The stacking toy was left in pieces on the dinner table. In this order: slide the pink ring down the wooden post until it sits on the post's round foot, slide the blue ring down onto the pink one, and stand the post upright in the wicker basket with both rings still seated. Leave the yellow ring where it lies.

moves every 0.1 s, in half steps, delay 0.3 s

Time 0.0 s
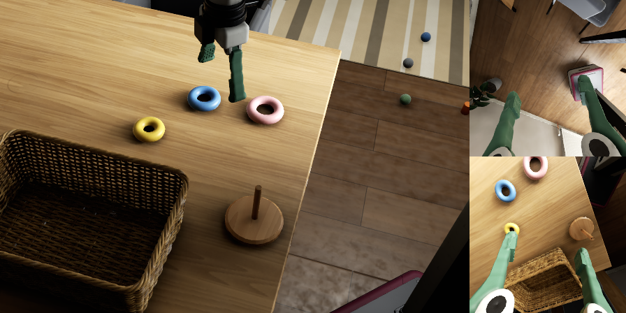C548 R506660435500600500548500412100e554625469 L562660243500600500451500587100e613608275

hold
R504504506500502498500
R508508512500508496500
R517518526502514492500
R527528539506520486500
R535536551508526482500
R541542555508528480500
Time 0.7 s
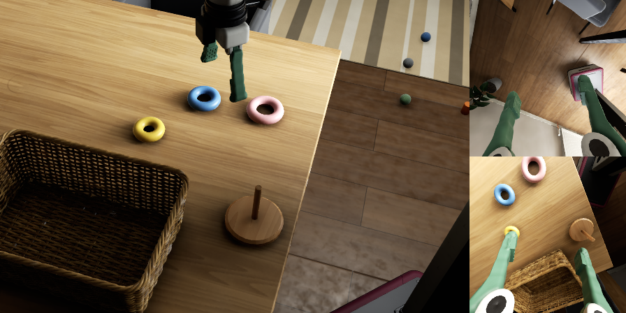C548 R507661437502600500545499410100e554624470 L562660242500600500451500587100e613608275

R541542557507528478500
R541542557505526478500
R541542557504526480500
R541542557504528480500
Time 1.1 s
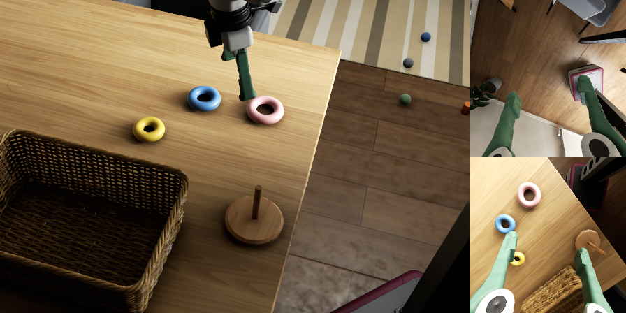C548 R515670449517598504526499403100e559623476 L562660243500600500452500587100e613608275

R541542557503528478500
R541542557501528478500
R537538549500526482500
R531530541500524484500
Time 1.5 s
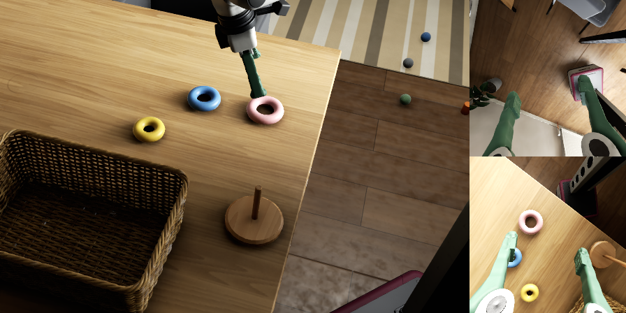C548 R524679461534594501504499400100e564620480 L562660243500600500451500587100e613608275

R523522529500518486500
R514514518500512492500 L500500500
R508506510500506496500
R502502504
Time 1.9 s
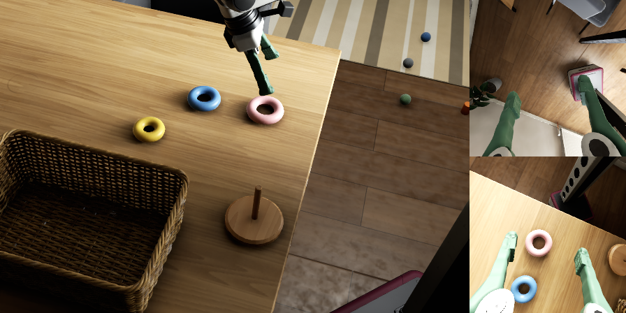C548 R532687472547588492485500401100e566620482 L562660243500600500451500587100e613608275

hold
hold
hold
R500506500 L500506500
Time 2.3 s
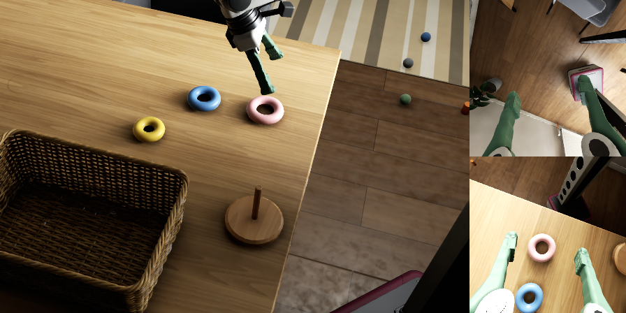C548 R533689474549587490481500402100e565621481 L562660243500600500451500587100e613608275

R502520500e500520500 L500518500e500518500
R500534500e500536502 L500534500e500536500
R500544500e500544498 L500546500e500544500
R498548500e500546494 L500550500e500542502
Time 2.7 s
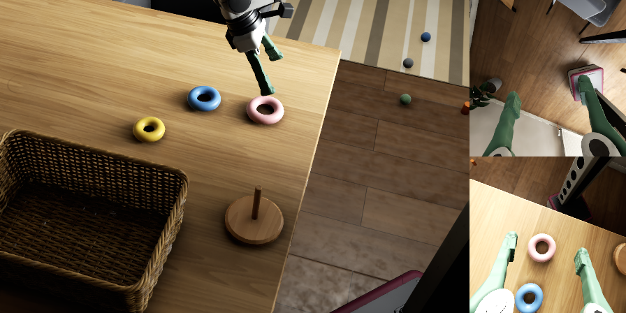C548 R533690474549587490481500402100e565621480 L562661243500600500451500587100e613608275

R500544498e500544496 L500544500e500540502
R500534500e500536502 L500534500e500538500
R500520502e500524510 L500520500e502530498
hold
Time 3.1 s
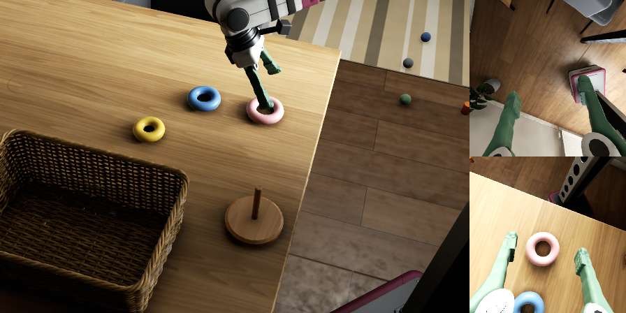C548 R533700474549587490481500402100e565630480 L562671243500600500451500587100e613617275

hold
R502500500
hold
hold
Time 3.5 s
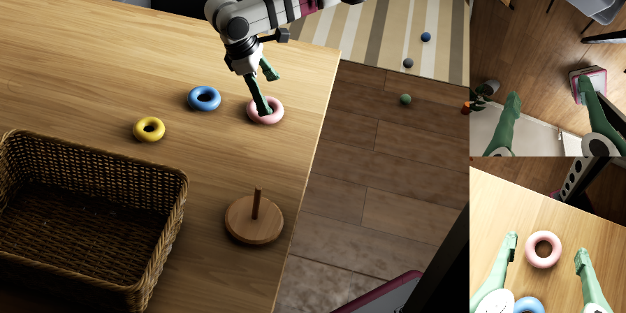C548 R533703474549587490481500402100e565636481 L562675243500600500452500587100e613623275

R498508500500500500495 L500500500
R498518500
R498530500
R498540500
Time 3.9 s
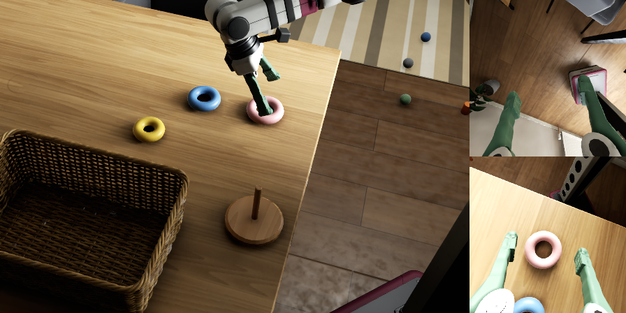C548 R533704474549587490481500402100e566636481 L562675243500600500451500587100e613623275

R500538500
R500528500
R500518500
R500510500
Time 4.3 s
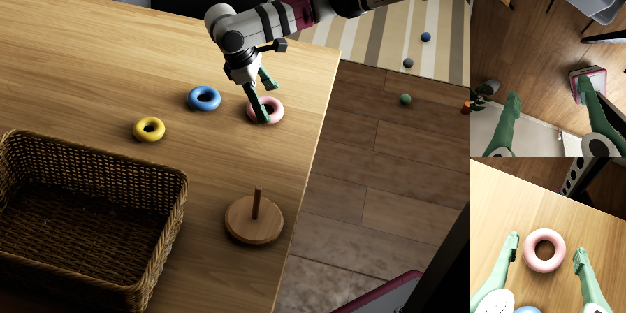C548 R533711474549586490481499402095e564640476 L562675243500600500451500587100e613623275

R500506500
hold
hold
R500500500500500500474
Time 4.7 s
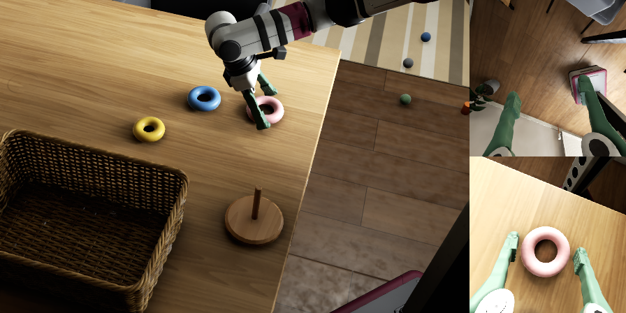C548 R533715474549587490481500402095e563643473 L562675243500600500451500587100e613623275

hold
hold
hold
hold
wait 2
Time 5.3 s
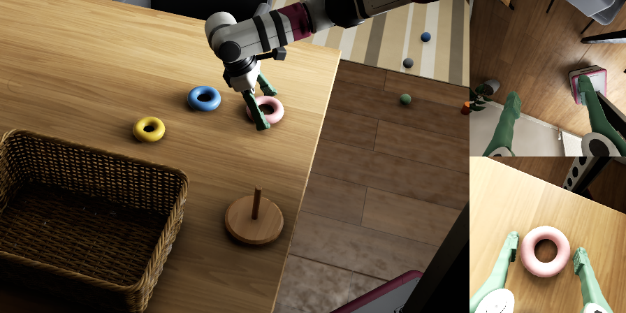C548 R533715474549587490481500402094e563643473 L562675243500600500451500587100e613623275

hold
hold
hold
hold
